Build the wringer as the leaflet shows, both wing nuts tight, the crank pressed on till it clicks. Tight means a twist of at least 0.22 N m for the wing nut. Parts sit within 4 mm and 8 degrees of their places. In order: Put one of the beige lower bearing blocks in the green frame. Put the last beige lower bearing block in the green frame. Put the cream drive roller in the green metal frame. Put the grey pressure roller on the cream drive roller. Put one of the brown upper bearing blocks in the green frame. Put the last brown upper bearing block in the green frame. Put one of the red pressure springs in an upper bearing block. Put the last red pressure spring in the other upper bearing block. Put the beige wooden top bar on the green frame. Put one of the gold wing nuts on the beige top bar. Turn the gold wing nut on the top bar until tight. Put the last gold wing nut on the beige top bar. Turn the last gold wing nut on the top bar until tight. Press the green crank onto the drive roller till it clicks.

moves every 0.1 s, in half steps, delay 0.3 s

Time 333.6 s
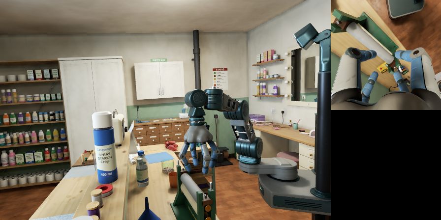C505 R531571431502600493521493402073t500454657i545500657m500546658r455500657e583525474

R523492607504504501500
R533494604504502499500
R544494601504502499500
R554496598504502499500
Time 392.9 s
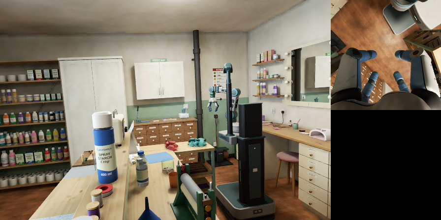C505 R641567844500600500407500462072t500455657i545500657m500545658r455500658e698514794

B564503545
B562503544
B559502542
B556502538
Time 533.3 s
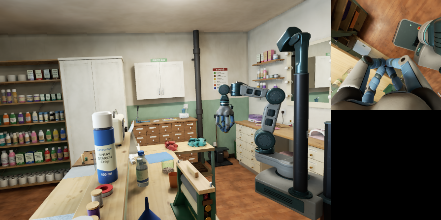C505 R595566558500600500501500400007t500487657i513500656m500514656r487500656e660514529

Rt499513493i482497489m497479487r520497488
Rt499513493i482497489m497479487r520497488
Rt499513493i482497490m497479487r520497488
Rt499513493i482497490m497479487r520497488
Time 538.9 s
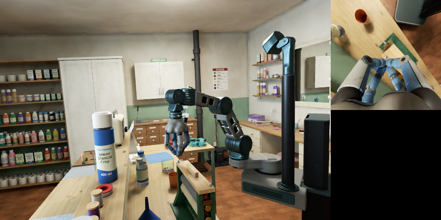C505 R511569468500600500524500403007t500487657i513500656m500513656r487500656e572521502

R499516502t499513493i483496490m497480488r520496488
R499518502t499513493i483496490m497480488r520496488
R502518501t499513493i483496490m497480488r520496488
R500514500t499513493i483496490m497480488r520496488
R500512500t499513493i483496490m497480488r520496488
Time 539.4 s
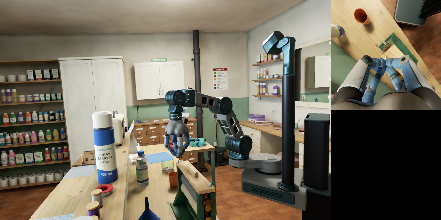C505 R511571468500600500524500403007t500487657i513500656m500513656r487500656e573521502

R499512502t499513493i483496490m497480488r520496488
R500512500t499513493i483495490m497481488r520496488
R500510500t499513493i483495490m497481488r520496488
R500506500t499513493i483495490m497481488r520496488
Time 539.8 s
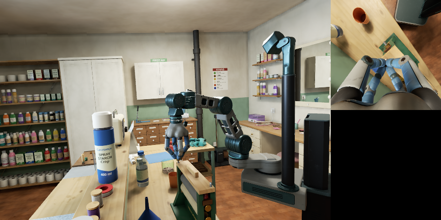C505 R511575468500600500524500403007t500487657i513500656m500513656r487500656e573521503

Rt499513493i484495491m497481489r520496488
Rt499513493i484495491m497481489r520496488
Rt499513493i484495491m497481489r520495488
Rt499513493i484495491m497481489r520495488
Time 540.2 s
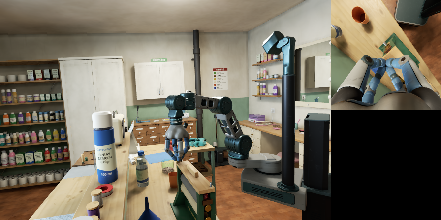C505 R511576468500600500524500403007t500487657i513500656m500513656r487500656e573521504

Rt499511495i487497493m497485492r516497491
Rt500504498i495498498m499494497r506498497
R500504500t500499500i501500500m500501500r499500500e505494491
Rt500497500i503500500m500503500r497500500e507492485
R496504499t500495500i505500500m500504500r495500500e505494485
R492502499t500483500i517500501m500517501r483500501
R489498496t500474499i529500500m500529500r473500500
R486496497t500481500i530500499m500522500r481500500
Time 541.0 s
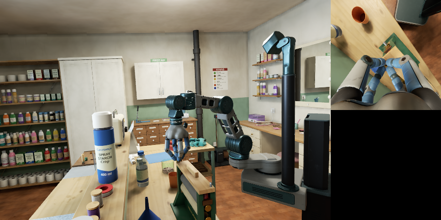C505 R511576468500600500524500403011t500485657i514500656m500515656r485500656e574520503

R486494497i513500500m500511500r490500500e492504480
R487496496500500500500i501500501m500501501e494504479
R488496492
R489496482500502500500i497500501
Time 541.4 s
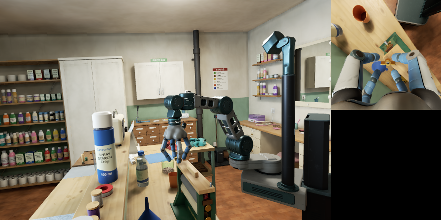C505 R509576468500600500524500403058t500462657i539500656m500538657r463500657e572521501

R488498466
R475500462500502500500i499500500
R458502475500504500500
R451502502i496500499
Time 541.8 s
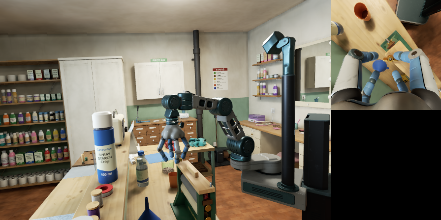C505 R506576466500600500523500403060t500460657i541500657m500540658r461500657e570522496

R457502528i494500499
R477502545499504502500
R497500554i494500499
R522498547500502500500i496500499
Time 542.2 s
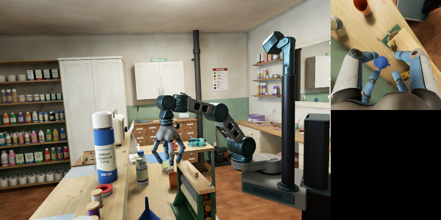C505 R499576461501600500521500402060t500460657i544500658m500540658r461500657e562529490

R540500532500502500500i499500500
R549500504500502500500i502500501
R546500482500502500500i505500502
R530500461500502500500i508500502
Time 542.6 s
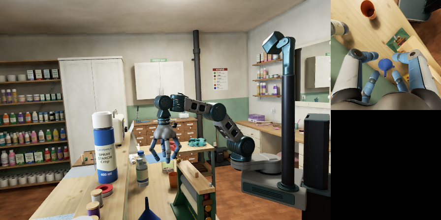C505 R498576470500600500519500402060t500460657i535500656m500540658r461500657e563527496

R508500450500504500500i509500502
R482500452i509500502
R461502466500502500500
R449502494500504500500
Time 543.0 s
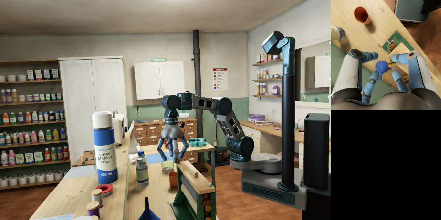C505 R506576468500600500517500401060t500460657i534500656m500540658r461500657e571522498

R450502517500504500500i497500499
R466502537i494500499
R485502552499502502500i492500499
R511498554499504502500i492500499
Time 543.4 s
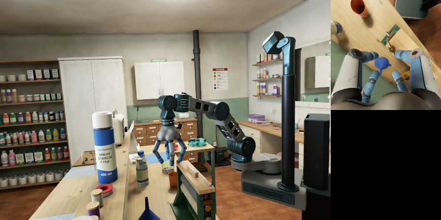C505 R500576462500600500515500401060t500460657i546500659m500540658r461500657e564528491

R533498547i494500499
R547500518500502500500
R550500489i502500500
R535500465500502500500i505500501
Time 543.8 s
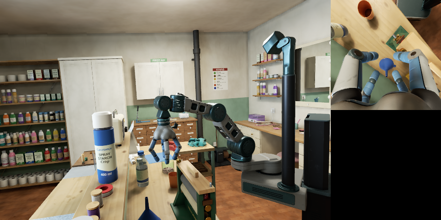C505 R497576470500600500512500401060t500460657i538500657m500540658r461500657e563528495

R516500453501502498500i507500501
R489500452501502498500i507500502
R467502459500504500500i505500501
R453502484
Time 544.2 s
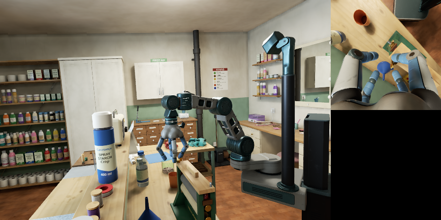C505 R506576470500600500511500401060t500460657i534500656m500540658r461500657e571521499

R449502508
R459502533500504500500i496500499
R478500547i494500499
R502500556499504502500i493500499
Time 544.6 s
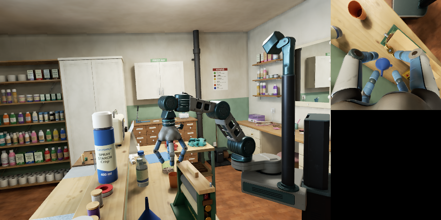C505 R501576462500600500509500400060t500460657i545500658m500540658r461500657e565527492

R526498549i496500500
R544498525500502500500
R551500498
R542502474500502500500i504500501
